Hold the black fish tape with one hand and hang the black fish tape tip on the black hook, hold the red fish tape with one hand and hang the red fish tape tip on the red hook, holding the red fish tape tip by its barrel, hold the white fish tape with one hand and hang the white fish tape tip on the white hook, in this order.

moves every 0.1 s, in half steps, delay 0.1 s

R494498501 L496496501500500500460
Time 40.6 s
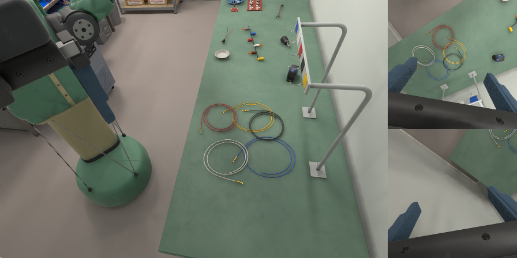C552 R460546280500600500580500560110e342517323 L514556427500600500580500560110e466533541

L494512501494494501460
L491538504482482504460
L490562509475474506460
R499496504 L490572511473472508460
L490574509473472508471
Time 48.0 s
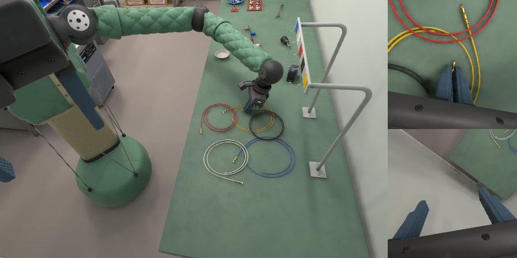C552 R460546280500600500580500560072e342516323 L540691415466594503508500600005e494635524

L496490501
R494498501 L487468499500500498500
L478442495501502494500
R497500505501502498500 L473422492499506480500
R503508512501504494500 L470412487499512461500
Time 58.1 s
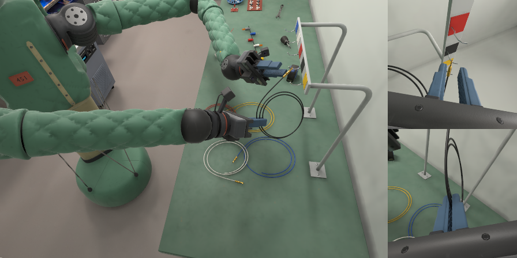C552 R539630349588539529546453425003e370568312 L550602372548452426439422510020e493617533

R516510498 L445512581504502491500
R512508499 L435522571514508480500
R508504498 L423538555523512468500
L416560535533514459500
L413578517541516455500
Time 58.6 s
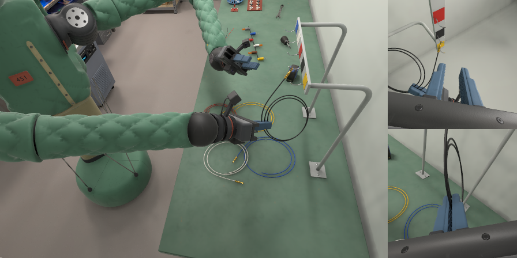C552 R542632348588539529546453424003e373573313 L533610389536455418426433505024e483601551

L413592506545516456500
R496496499500500500537 L418600501548514462500e491492513
L423602498551512465500
R489494498 L425604497554512469500
R474486494 L427610497561512471500
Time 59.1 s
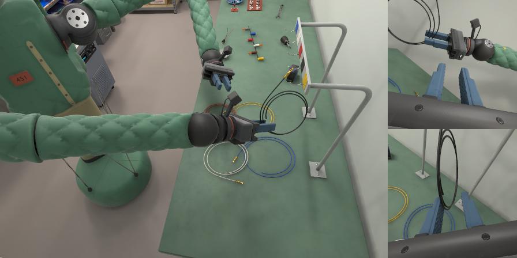C552 R542632348588539529546453424039e373573313 L512636391513487402407463493024e478594558

R460478489 L432604498560512475500
R465480492 L452568497541510484500
R479488497 L473536498523506492500
R487490499 L485520497516504496500
R487490499 L485516499512504497500
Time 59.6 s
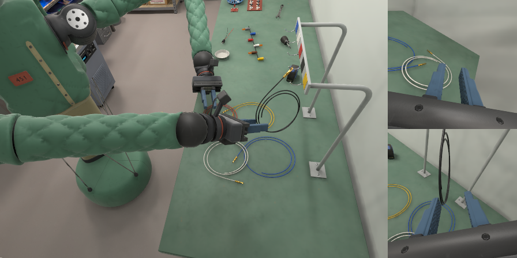C552 R536629347588539529546453424040e368569309 L501656390506523403402481490024e477592558

R485488499 L483514498511504495500
R483488498 L479514499511504495500
R483488498 L479514499511504495500
R484490500 L482518500512504497500
R486490501 L484516502512502497500
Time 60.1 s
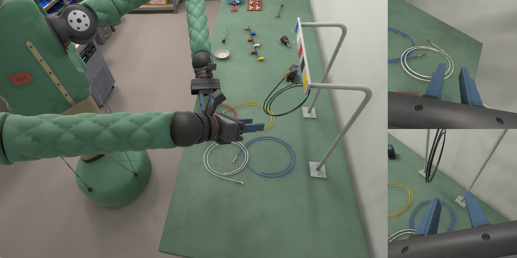C552 R532627346588539529546453424040e365566307 L498660390503533406401486492024e478591557

R485490499 L484516504511502495500
R485488497 L484514504511502495500
R485488497 L484516504512502497500
R485490499 L484514502512504497500
R488490501 L486514503511504495500
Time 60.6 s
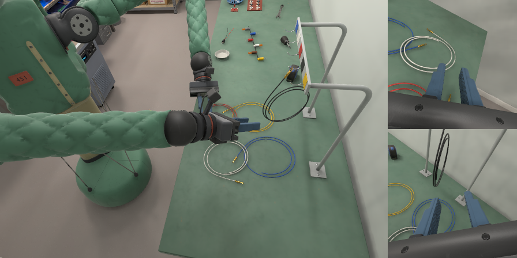C552 R529626346588539529546453424040e362563306 L497665390502542409401489493024e480586553

R490490500 L488514503511504495500
R490492502 L490512502512504497500
R492494502 L488512503512504497500
R492494500 L488512503514506497500
R490492500 L491512504513506495500
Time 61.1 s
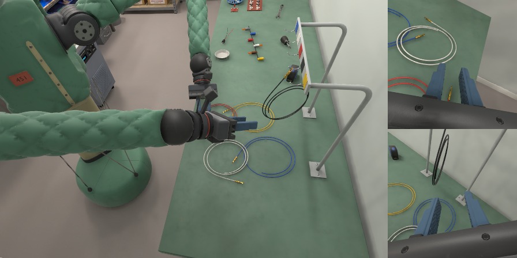C552 R528624346588539529546453424040e361561306 L495669390500552414400493496024e483576546

R490490500 L488512503511506495500
R492492500 L489510505512504497500
R492490500 L491510504512504497500
R490490500 L493512504512504497500
R490492500 L493512504512504497500
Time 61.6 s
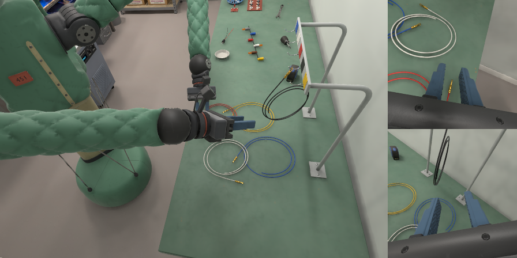C552 R526623345588539529546453424040e359560305 L493673390498561421400496500024e486564536

L491514504516508496500
L489520505523512494500
R496496501 L489524505529514493500
L490520502521510495500
hold
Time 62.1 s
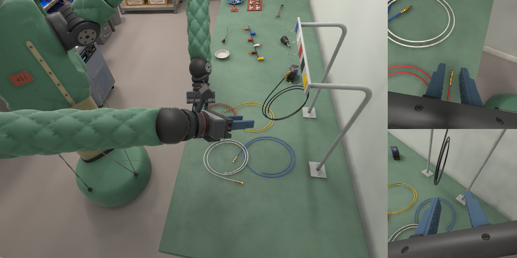C552 R525623345588539529546453424040e359559305 L491679391494575434400499509024e487543512

R497494505 L498498507
L499494506
hold
R495498497 L498496499
hold
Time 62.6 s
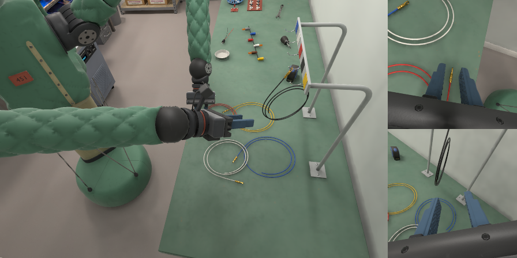C552 R525622346588539529546453425040e359558305 L491680392493576435400499509024e486539507

R495498495
hold
R496496501
hold
hold
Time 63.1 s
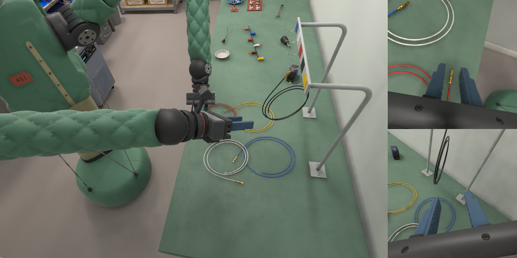C552 R525623345588539529546453425040e358559304 L491680391494576436400500509024e486539507

R498496500500502500520 L494510501
L492524502501498498500
R496496501500500500500 L493534504
R496498501 L493534504
L494528501
